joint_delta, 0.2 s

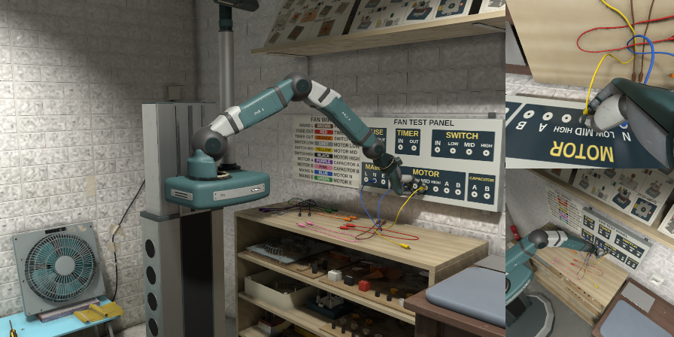R joints -64 52 80 2 -162, 415 674 162, 59 79 -16, -27 0 -96, 0, tips 17 38 124, 16 57 125, 7 45 63. Torso joints 660. Base. Camera 1190 -855 457, -73 67 -14, 68 74 -1

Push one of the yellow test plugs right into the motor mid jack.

R499495508491499501t500506498i501493498m500500500 B500500501
